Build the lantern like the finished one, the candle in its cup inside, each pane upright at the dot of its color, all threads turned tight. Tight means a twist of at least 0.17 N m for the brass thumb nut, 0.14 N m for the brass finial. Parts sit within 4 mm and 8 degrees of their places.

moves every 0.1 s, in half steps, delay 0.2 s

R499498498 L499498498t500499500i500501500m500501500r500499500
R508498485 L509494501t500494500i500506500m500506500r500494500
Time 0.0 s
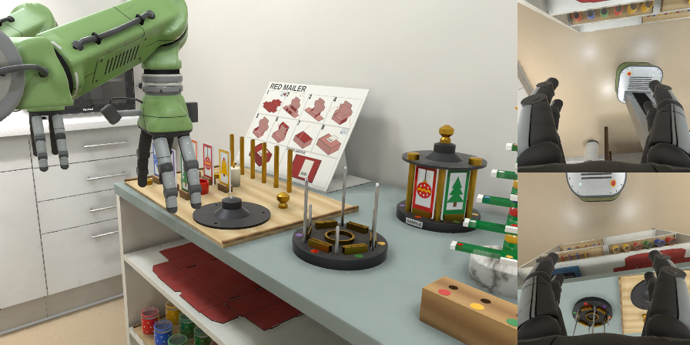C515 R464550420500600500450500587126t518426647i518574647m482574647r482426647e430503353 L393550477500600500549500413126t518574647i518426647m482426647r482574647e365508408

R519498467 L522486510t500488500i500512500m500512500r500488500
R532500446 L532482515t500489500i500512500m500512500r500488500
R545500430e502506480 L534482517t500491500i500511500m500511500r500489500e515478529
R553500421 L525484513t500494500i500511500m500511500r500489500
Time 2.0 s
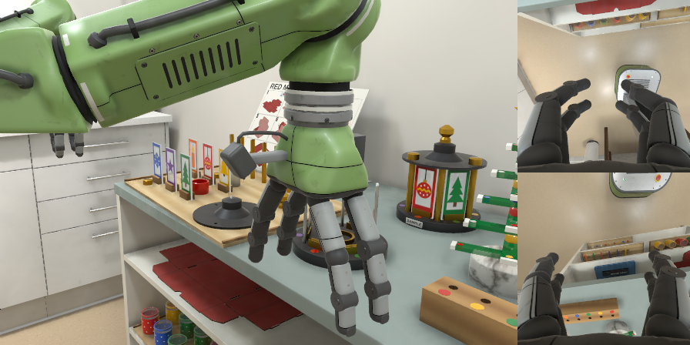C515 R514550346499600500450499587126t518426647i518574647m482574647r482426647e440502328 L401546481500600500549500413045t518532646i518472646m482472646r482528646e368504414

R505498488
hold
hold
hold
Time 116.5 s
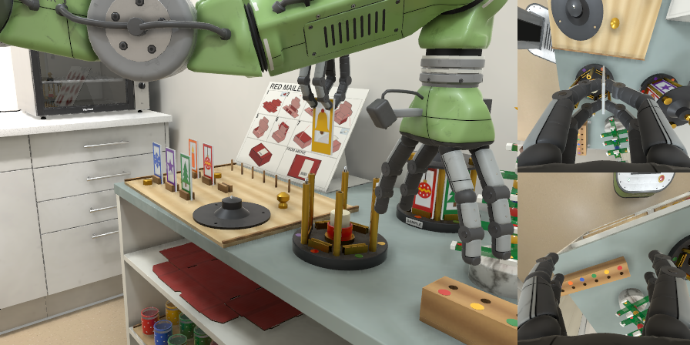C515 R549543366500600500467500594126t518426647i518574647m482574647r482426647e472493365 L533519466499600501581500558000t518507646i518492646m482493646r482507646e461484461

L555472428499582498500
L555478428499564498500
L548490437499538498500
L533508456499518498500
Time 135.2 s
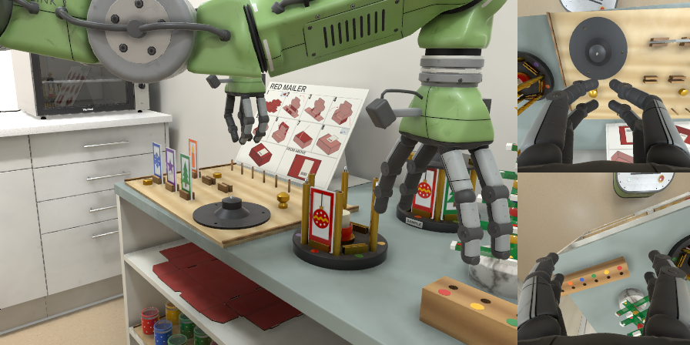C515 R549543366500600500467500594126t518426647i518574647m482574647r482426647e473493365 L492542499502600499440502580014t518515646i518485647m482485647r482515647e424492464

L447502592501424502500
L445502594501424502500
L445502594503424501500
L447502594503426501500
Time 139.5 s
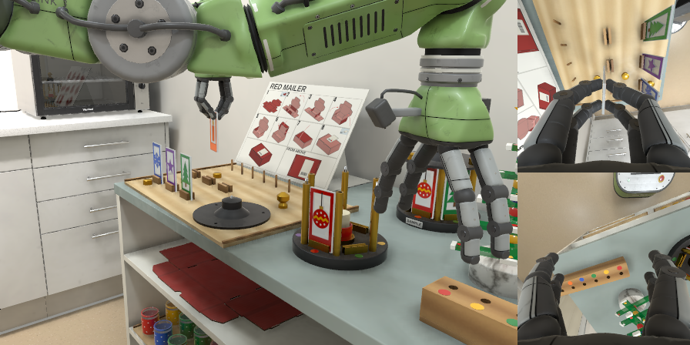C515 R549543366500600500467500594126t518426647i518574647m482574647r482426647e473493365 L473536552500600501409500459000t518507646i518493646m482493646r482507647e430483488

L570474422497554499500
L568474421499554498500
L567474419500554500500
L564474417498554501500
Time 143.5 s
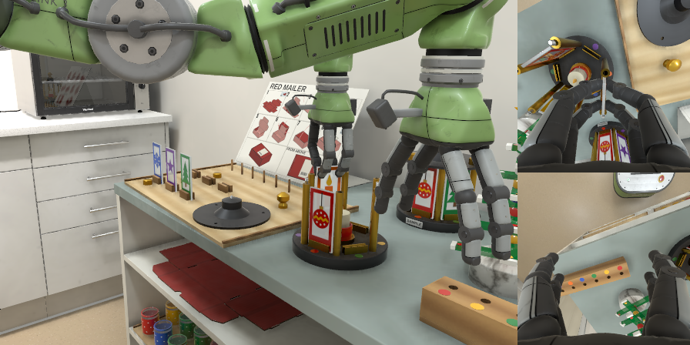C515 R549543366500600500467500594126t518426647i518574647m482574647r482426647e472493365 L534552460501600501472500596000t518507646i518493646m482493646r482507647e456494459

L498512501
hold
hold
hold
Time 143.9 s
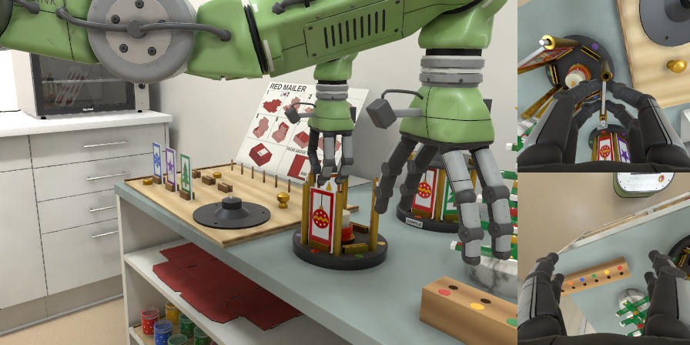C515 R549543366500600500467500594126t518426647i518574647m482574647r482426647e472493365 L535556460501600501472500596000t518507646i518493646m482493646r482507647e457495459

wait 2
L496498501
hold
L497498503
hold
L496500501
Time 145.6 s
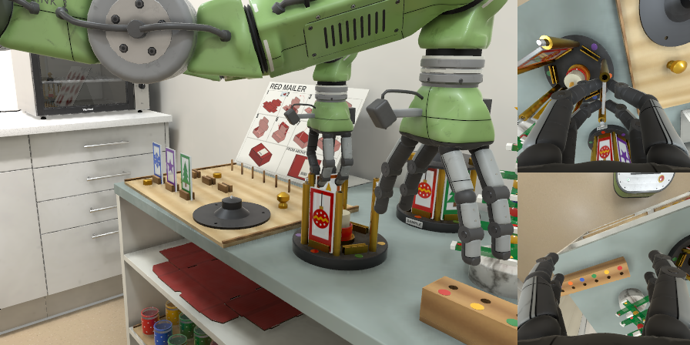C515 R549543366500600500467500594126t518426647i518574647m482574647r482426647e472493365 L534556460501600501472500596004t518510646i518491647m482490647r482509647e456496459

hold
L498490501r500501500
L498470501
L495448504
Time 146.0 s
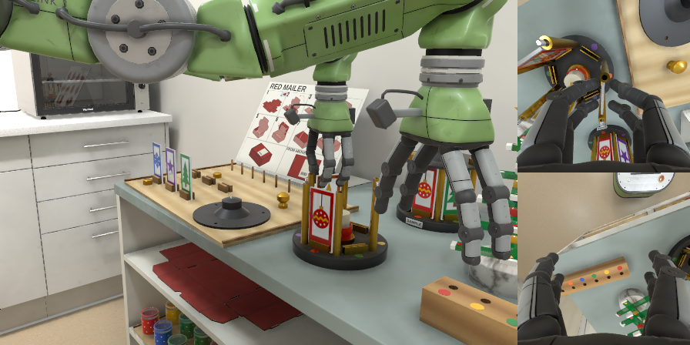C515 R549543366500600500467500594126t518426647i518574647m482574647r482426647e472493365 L534556460501600501472500596014t518515646i518485647m482485647r482515646e456496459

L489434512e502480506
L480436525498498501500e495482510
Re502498499 L465458550498492501500e481492519
L449484572501486502500
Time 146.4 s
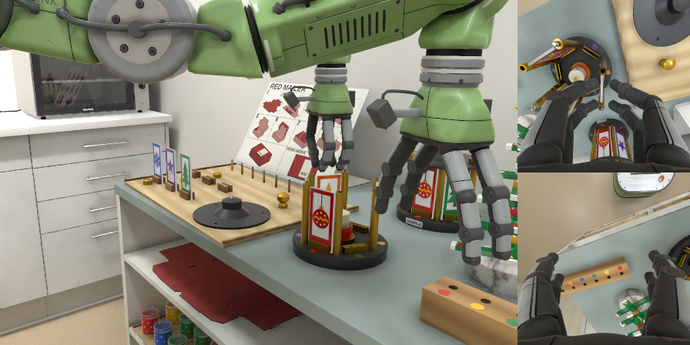C515 R549543366500600500467500594126t518426647i518574647m482574647r482426647e472493365 L534546461501600501472500596015t518515646i518485647m482484647r482515646e456492459

L439500582501476502500
L439502582500468500500
L443502574500466500500
L449500564501464502500
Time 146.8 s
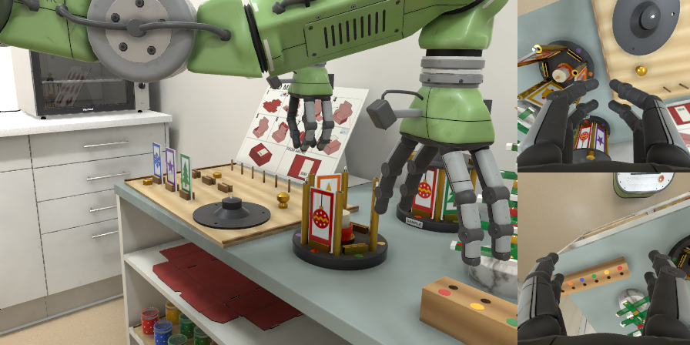C515 R549543366500600500467500594126t518426647i518574647m482574647r482426647e472493365 L524541475501600500461500592015t518515646i518485647m482484647r482515646e448492464

L451500557501462502500
L450502555501462502500
L448502556501462502500
L446502556500464500500
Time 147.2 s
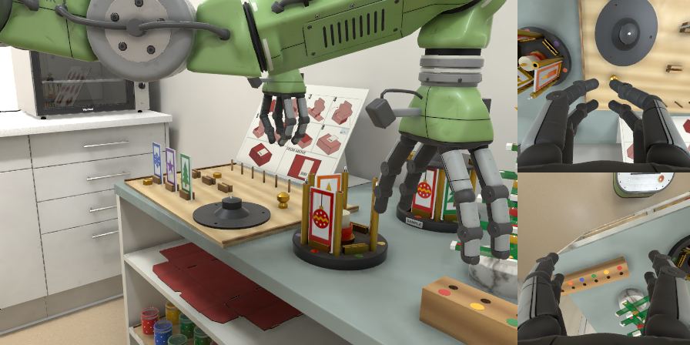C515 R549543366500600500467500594126t518426647i518574647m482574647r482426647e473493365 L513541490501600500438501578015t518515646i518485647m482484647r482515646e440493467

L446500554500464500500e473514508
L445500553501462502500e477516507
L445502553501462502500e479510506
L445500553501464502500
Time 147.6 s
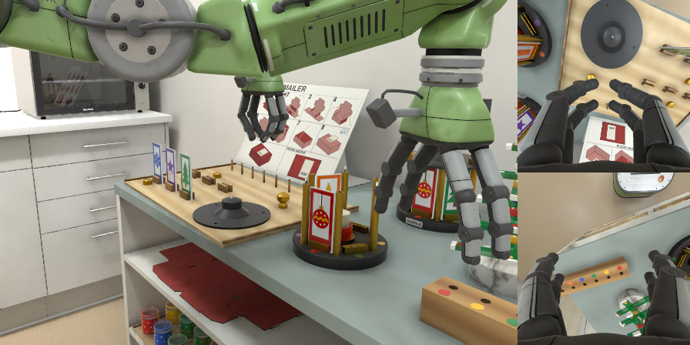C515 R549543366500600500467500594126t518426647i518574647m482574647r482426647e473493365 L502542502501600500418501558015t518515646i518485647m482484647r482515646e433494469

L442502549501464502500
L442500549502462499500
L439500548502462499500
L439502548501464502500
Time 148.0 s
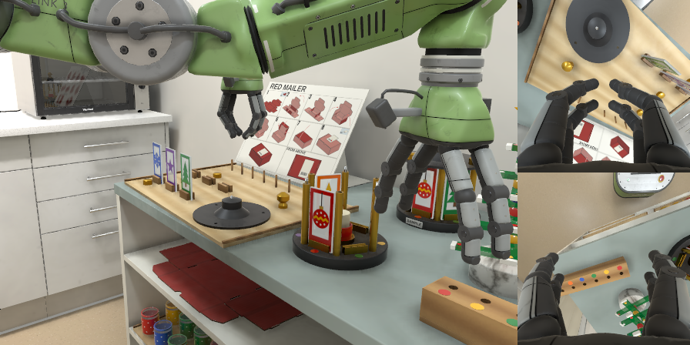C515 R549543366500600500467500594126t518426647i518574647m482574647r482426647e473494365 L490542513500600500405500533015t518515646i518485647m482484647r482515646e427495470

L439502546501464502500
L439500546501462502500
L438502542500462500500
L438500542500464500500
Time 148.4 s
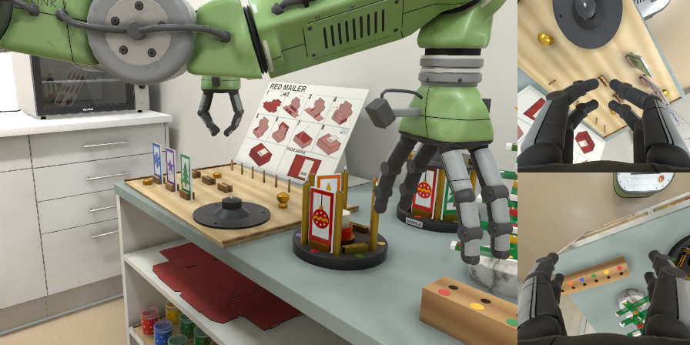C515 R549543366500600500467500594126t518426647i518574647m482574647r482426647e473494365 L477543524500600500400500505015t518515646i518485647m482484647r482515646e423495471

L437500540501464502500
L435502541501462502500
L433502542503462501500
L428500543503464501500
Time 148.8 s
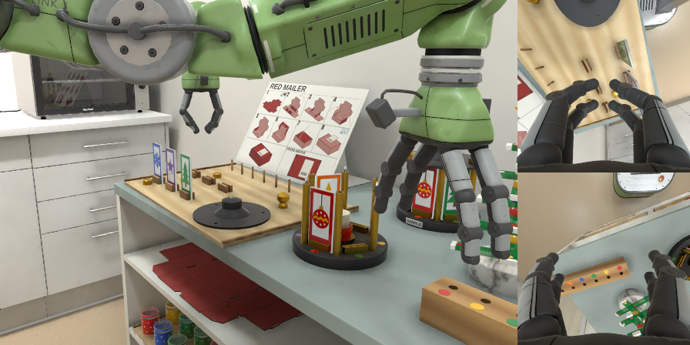C515 R549543366500600500467500594126t518426647i518574647m482574647r482426647e473494365 L463543534500600500403500476015t518515646i518485647m482484647r482515646e420494472

L417500544500466500500
L412502546500470500500
L413510544501480502500
L428522537503490501500
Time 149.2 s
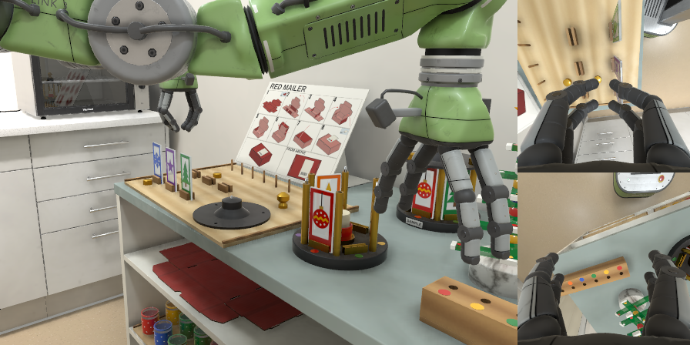C515 R549543366500600500467500594126t518426647i518574647m482574647r482426647e473494365 L447543543500600500413500451015t518515646i518485647m482484647r482515646e417493474

L456544520
L480560508
L494558502501500502500
L499544498
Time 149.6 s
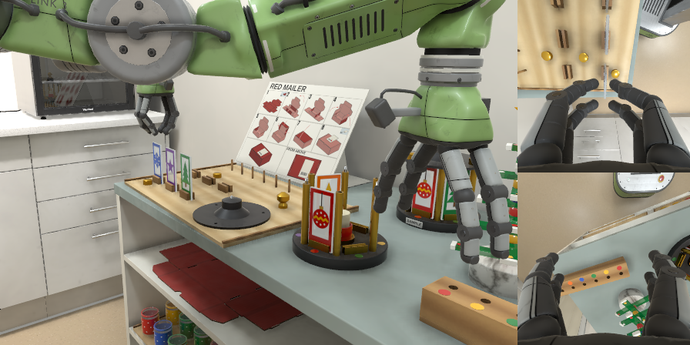C515 R549543366500600500467500594126t518426647i518574647m482574647r482426647e473494365 L432549551500600500419500442015t518515646i518485647m482484647r482515646e414496477

L501522496
hold
L497498499
hold
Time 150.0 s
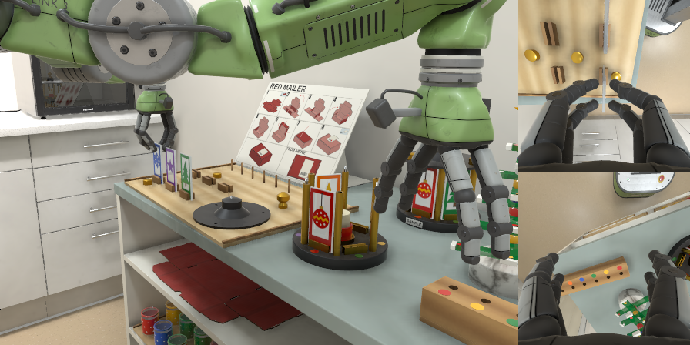C515 R549543366500600500467500594126t518426647i518574647m482574647r482426647e473494365 L432559551499600500419499442015t518515646i518485647m482484647r482515646e414500477

Lt500496500i500504500m500505500r500497500
Lt500495500i500505500m500506500r500496500
Li500505500m500506500r500495500
Lt500495500i500505500m500506499r500495500
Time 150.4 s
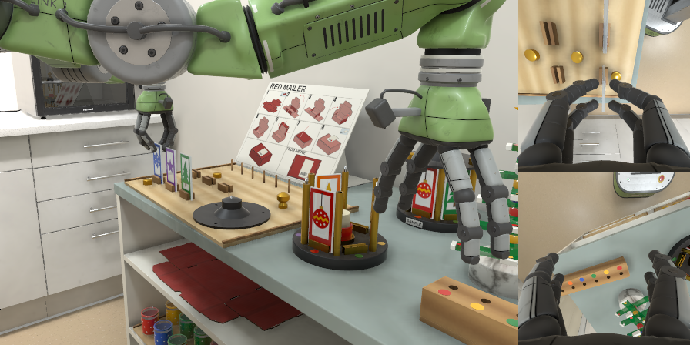C515 R549543366500600500467500594126t518426647i518574647m482574647r482426647e473494365 L432559551499600500419500442015t518515646i518485647m482484647r482515646e414500477

Lt500495500i500505500m500506499r500495500
Li500505500m500505500r500495500
Lt500499499i500502499m500502499r500499499
Lt500494497i500510495m500509495r500491496
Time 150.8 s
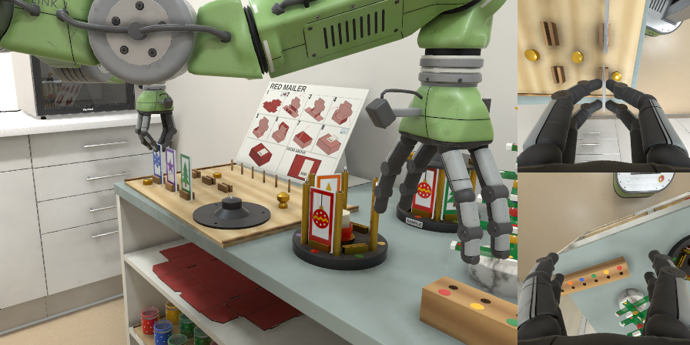C515 R549543366500600500467500594126t518426647i518574647m482574647r482426647e473494365 L432559551499600500419500442003t518509647i518490647m482491647r482510647e414500477

Lt500489494i500517491m500516491r500484492
Lt500486493i500520489m500520489r500480490
L499492498i500519490m500518490
L499470498r500482491
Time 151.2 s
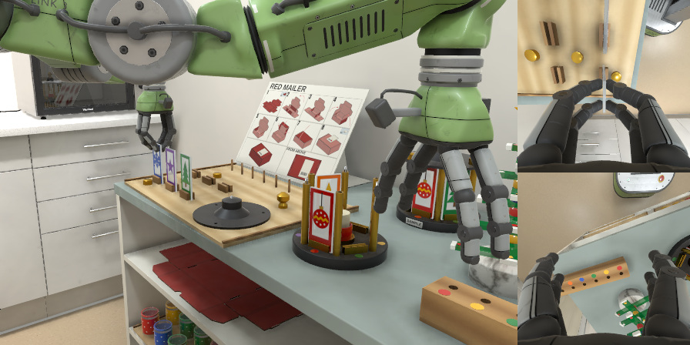C515 R549543366500600500467500594126t518426647i518574647m482574647r482426647e473494365 L432559551499600500419500442000t518508646i518493646m482493646r482508646e414500477

L499448498m500518491
L503432497
L515428495
L541440491500504500500
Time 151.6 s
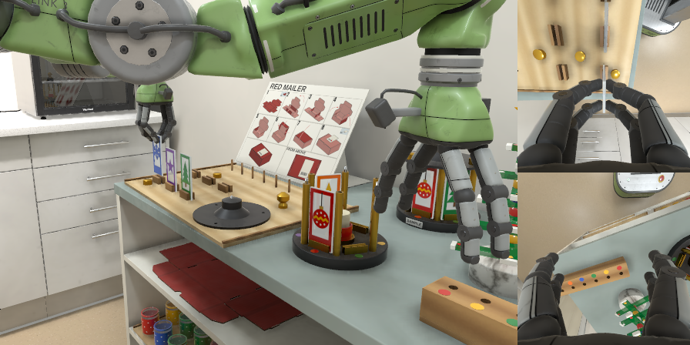C515 R549543366500600500467500594126t518426647i518574647m482574647r482426647e473494365 L432551551500600500419500442000t518507646i518493646m482494646r482508646e414498477

L569458487500512500500
L590470481499522498500
L599476476497534499500
L602478473498548501500
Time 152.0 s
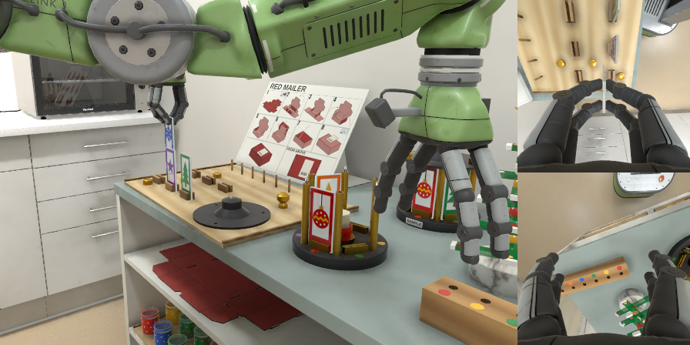C515 R549543366500600500467500594126t518426647i518574647m482574647r482426647e473494365 L444540549499600501415500447000t518507646i518493646m482494646r482508646e417491478

L601478469500558500500
L598478464499566498500
L595478460499570498500
L595478454499572498500
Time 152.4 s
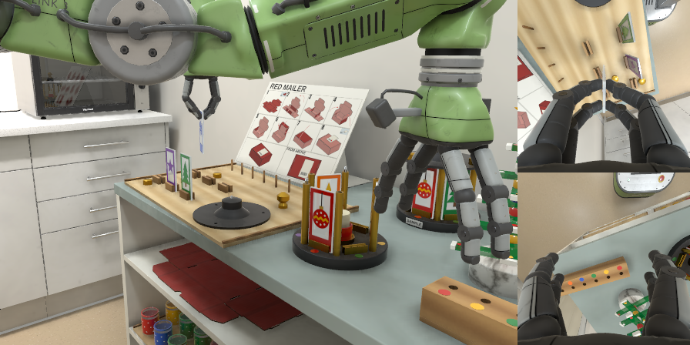C515 R549543366500600500467500594126t518426647i518574647m482574647r482426647e473494365 L466535543499600500402499483000t518507646i518493646m482494646r482508646e424489480

L593476450499572498500
L591476449499570498500
L588478446499570498500
L584478441499570498500
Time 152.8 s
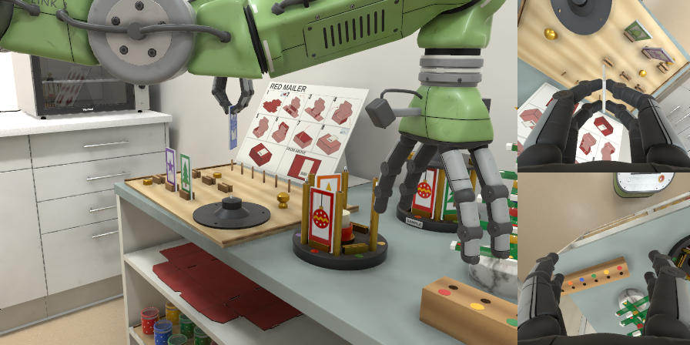C515 R549543366500600500467500594126t518426647i518574647m482574647r482426647e473494365 L487530533499600500407499537000t518507646i518493646m482494646r482508646e433487481

L582478435497572499500
L579476432499572498500
L578476428499570498500
L573478425499570498500
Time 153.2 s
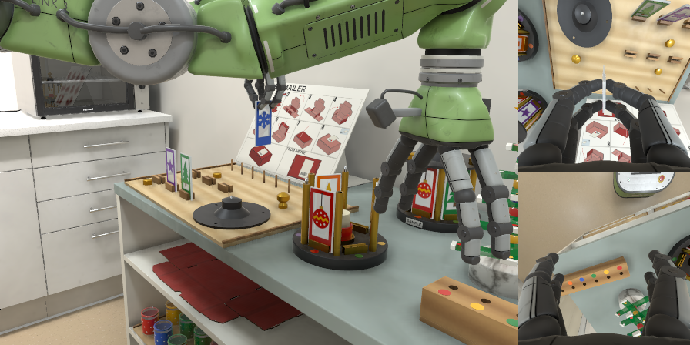C515 R549543366500600500467500594126t518426647i518574647m482574647r482426647e473494365 L507526520499600500439500580000t518507646i518493646m482494646r482508646e443484480

L570478422499570498500e544474480
L565478419499570498500
L562476416499570498500
L559478413500572500500
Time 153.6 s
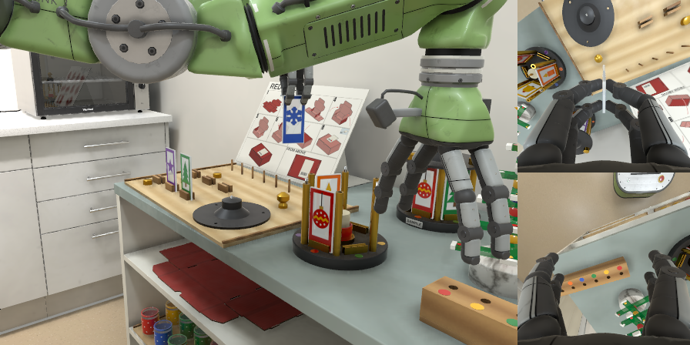C515 R549543366500600500467500594126t518426647i518574647m482574647r482426647e472493365 L521522506499600500482500598000t518507646i518493646m482494646r482508646e453480476

L556476411499570498500
L551478409497564499500
L547476408497558499500
L544476407499546498500
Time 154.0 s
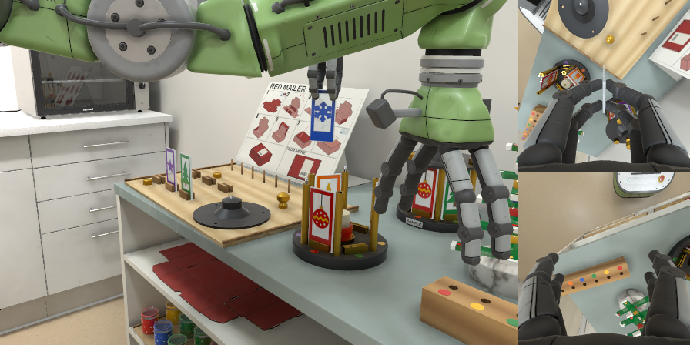C515 R549543366500600500467500594126t518426647i518574647m482574647r482426647e472493365 L536517484500600500541500591000t518507646i518493646m482494646r482508646e463476470

L541480408499534498500
L531492417499520498500
L522506435499510498500
L512526463
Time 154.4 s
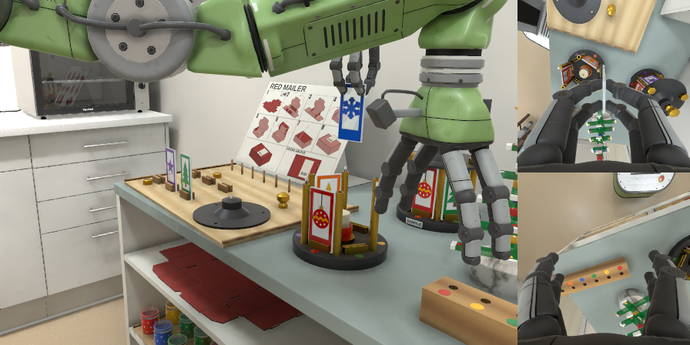C515 R549543366500600500467500594126t518426647i518574647m482574647r482426647e472493365 L546513466500600500566500575000t518507646i518493646m482494646r482508646e471472462

L502538487
L497538499
L497528503
L497514503
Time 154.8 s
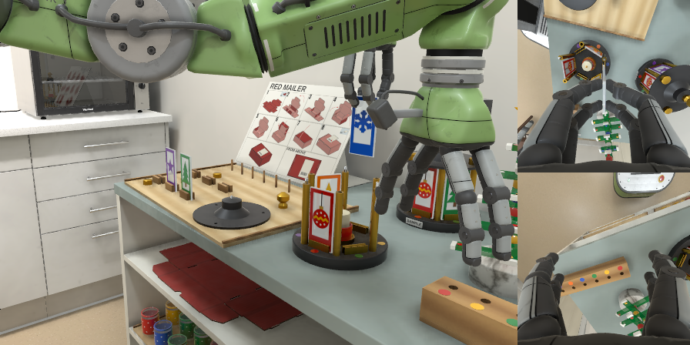C515 R549543366500600500467500594126t518426647i518574647m482574647r482426647e472493365 L549518456500600500570500572000t518507646i518493646m482494646r482508646e474474457

hold
hold
L497512499502504499500
L497532499
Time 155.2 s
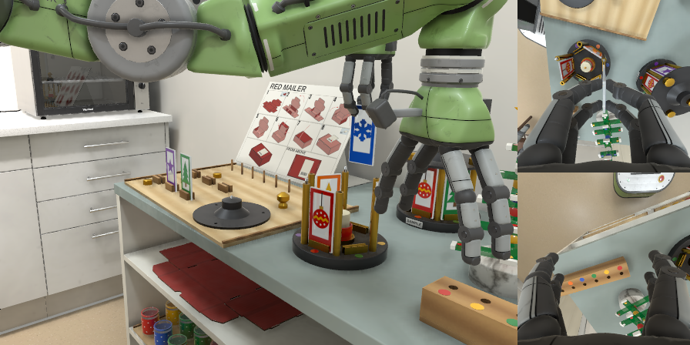C515 R549543366500600500467500594126t518426647i518574647m482574647r482426647e472493365 L549522457500600500570500572000t518507646i518493646m482494646r482508646e474477457

L496556499
L496572501499502498500
L496582501
L496582501
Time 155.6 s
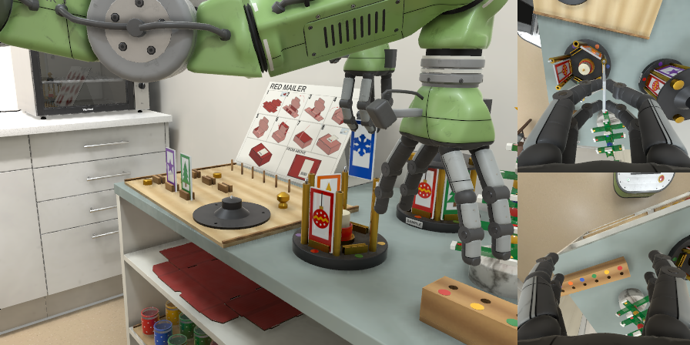C515 R549543366500600500467500594126t518426647i518574647m482574647r482426647e472493365 L550529456500600501571500571000t518507646i518493646m482494646r482508646e473481457

L496570501
L496554501i500518491r500481490
L498536501
L498522501
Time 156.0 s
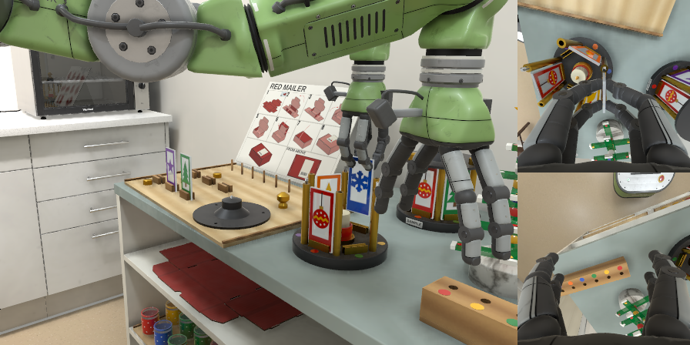C515 R549543366500600500467500594126t518426647i518574647m482574647r482426647e472493365 L549547456500600500572500570000t518507646i518493646m482494646r482508646e472489457

L496514501
L496512501
L496514501
L496512501
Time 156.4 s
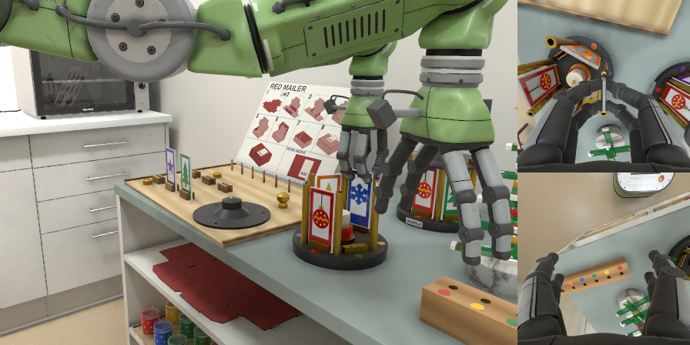C515 R549543366500600500467500594126t518426647i518574647m482574647r482426647e472493365 L550553456501600500571499570000t518507646i518493646m482493646r482508646e472492457

L496506501
hold
hold
Lt500490495i500514494m500513494r500486493
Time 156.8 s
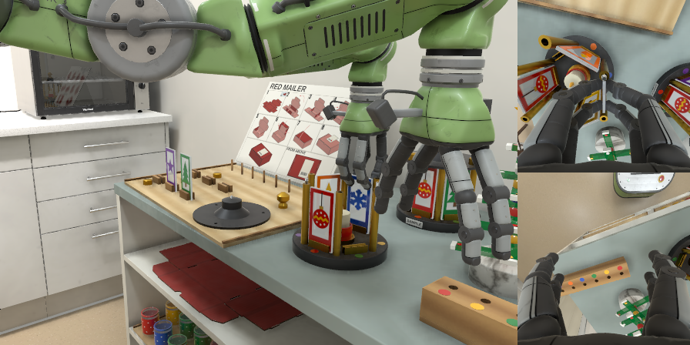C515 R549543366500600500467500594126t518426647i518574647m482574647r482426647e472493365 L549556456501600501571499570000t518507646i518493646m482493646r482508646e471493457

Lt500497499i500505498m500505498r500495498
Lt500501500i500499500m500499500r500501500
Lt500501500i500499500m500499500r500501500
Lt500502500i500498500m500498500r500502500
Lt500502500i500498500m500498500r500502500
Lt500505500i500494500m500494500r500505500
hold
Lt500504500m500495500
hold
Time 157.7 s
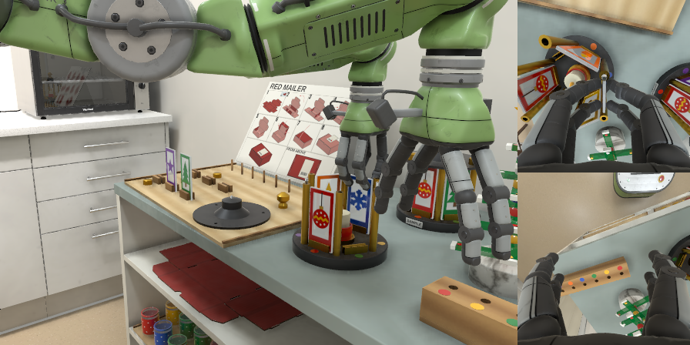C515 R549543366500600500467500594126t518426647i518574647m482574647r482426647e472493365 L550556456501600500571499570009t518512646i518488647m482488646r482513646e471493457

L498496501
L498478501
L496458501
L496444501
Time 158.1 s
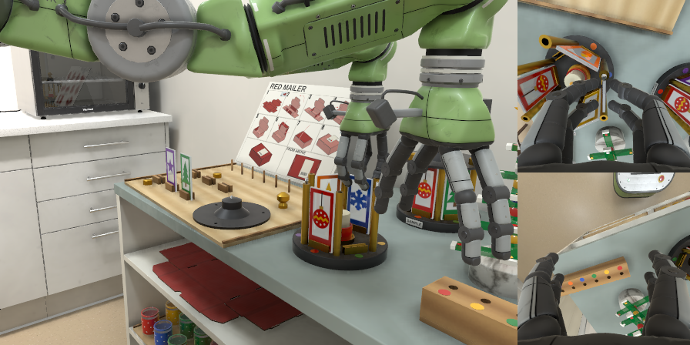C515 R549543366500600500467500594126t518426647i518574647m482574647r482426647e472493365 L550555456501600500571499570015t518515646i518485647m482485646r482515646e471493457

L496440501499500503500
L498446501
L498458501
L496476501
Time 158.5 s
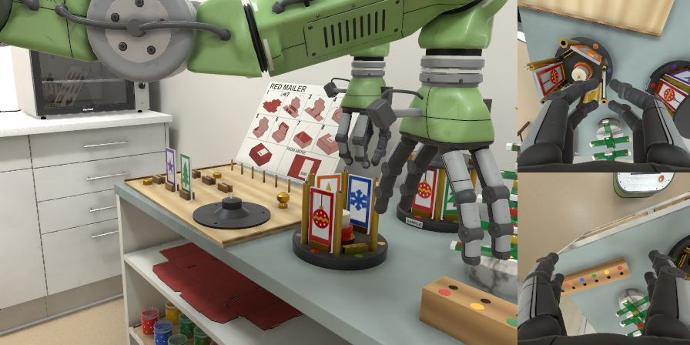C515 R549543366500600500467500594126t518426647i518574647m482574647r482426647e472493365 L549543456500600500571500570015t518515646i518485647m482485646r482515646e472489457

hold
hold
hold
B499500500
B491497500
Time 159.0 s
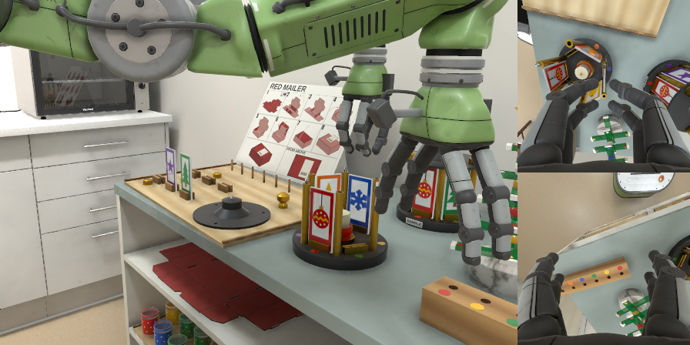C515 R549543366500600500467500594126t518426647i518574647m482574647r482426647e472493365 L549539456500600500571500570015t518515646i518485647m482485646r482515646e472486457

B477493501
B463488502
B454486502
B452485502
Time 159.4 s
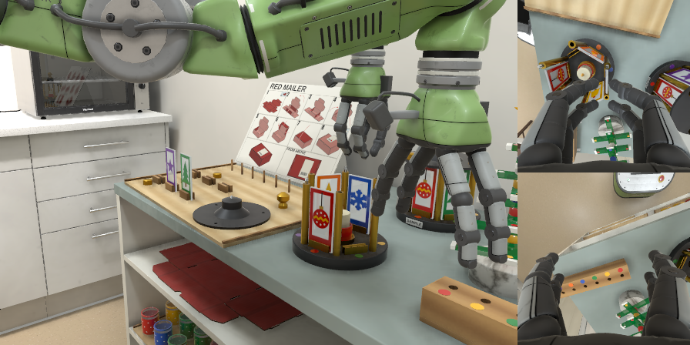C515 R547543365499600499467500594126t518426647i518574647m482574647r482426647e468493362 L547541455499600499571501570015t518515646i518485647m482485646r482515646e468486454

B458487501
B470491501
B487496501
hold
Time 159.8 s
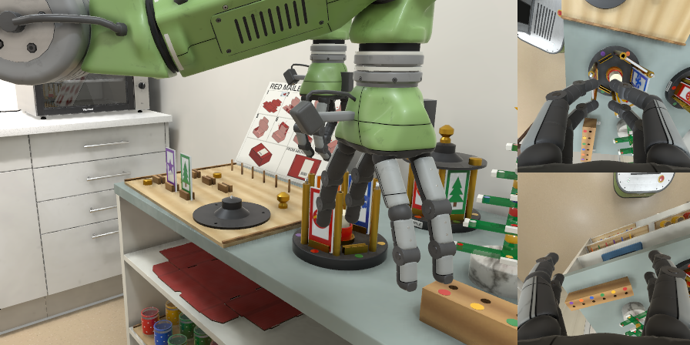C515 R527542351501600500467500594126t518426647i518574647m482574647r482426647e452493350 L527538441501600500571499570015t518515646i518485647m482485646r482515646e452486442

hold
L506504506
hold
hold
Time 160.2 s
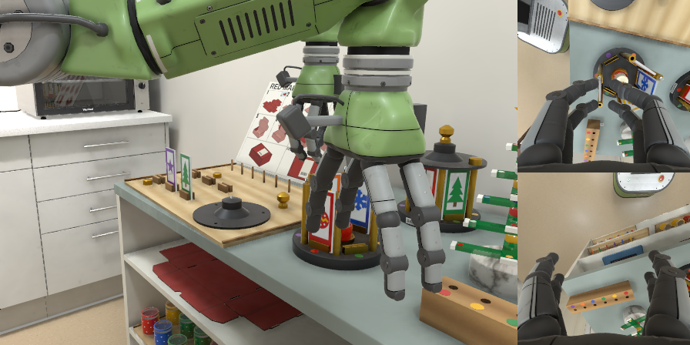C515 R527543351500600500466500594126t518426647i518574647m482574647r482426647e450493349 L527540441499600500571500571015t518515646i518485647m482485646r482515646e450486441

hold
hold
hold
hold
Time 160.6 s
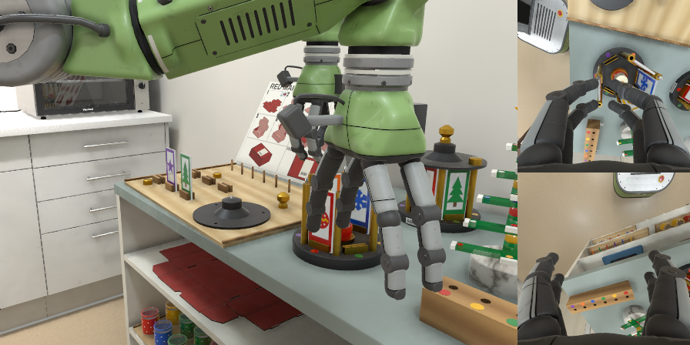C515 R526542350500600500467500594126t518426647i518574647m482574647r482426647e449493348 L526539440500600500571500570015t518515646i518485647m482485646r482515646e449486441

R501500504 L489502518
L468496531
L446494548
L432494565500502500500
